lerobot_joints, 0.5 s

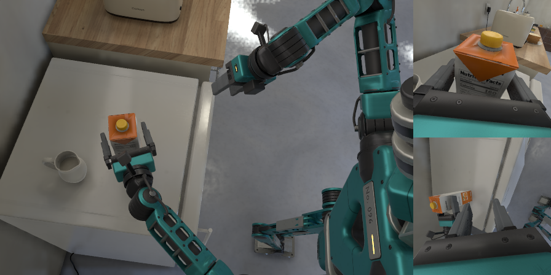R joints -24 123 51 119 -78 79 122, 428 -269 294, 47 -8 -88, -83 -38 -41, 42. L joints 67 -5 -55 42 -73 28 -60, 666 -173 166, 45 -88 -17, -89 -46 -1, 94. Torso joints 176. Camera 469 201 954, -2 -45 -89, -99 -12 8
{"right_j1.pos": -24.3, "right_j2.pos": 123.1, "right_j3.pos": 51.2, "right_j4.pos": 119.4, "right_j5.pos": -78.3, "right_j6.pos": 79.3, "right_j7.pos": 122.0, "right_grip.pos": 45, "left_j1.pos": 67.4, "left_j2.pos": -5.4, "left_j3.pos": -55.5, "left_j4.pos": 42.1, "left_j5.pos": -73.3, "left_j6.pos": 28.2, "left_j7.pos": -60.2, "left_grip.pos": 100, "t1.pos": 175.7}

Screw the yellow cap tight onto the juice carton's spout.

{"right_j1.pos": -24.3, "right_j2.pos": 123.1, "right_j3.pos": 51.2, "right_j4.pos": 119.4, "right_j5.pos": -78.3, "right_j6.pos": 79.3, "right_j7.pos": 121.9, "right_grip.pos": 45, "left_j1.pos": 66.8, "left_j2.pos": 18.4, "left_j3.pos": -64.4, "left_j4.pos": 74.9, "left_j5.pos": -81.7, "left_j6.pos": 24.1, "left_j7.pos": -35.0, "left_grip.pos": 100, "t1.pos": 175.7}
